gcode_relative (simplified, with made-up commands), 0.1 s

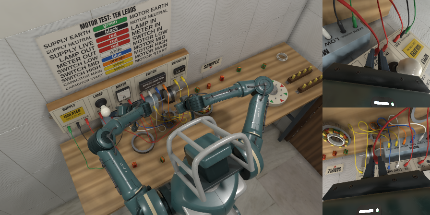R 444 -158 214, 57 -1 -82, -1 100 -2, 11. L 579 165 190, 57 63 -53, 0 64 77, 12. Base. Camera -159 280 1288, 49 -27 -83, -49 -87 -1

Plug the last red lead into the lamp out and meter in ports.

T1 G91 G1 X0.0 Y0.0 Z0.0 A0.0 B0.0 C0.0 S0.0
T2 G91 G1 X2.8 Y0.1 Z0.4 A0.0 B0.0 C0.0 S0.0
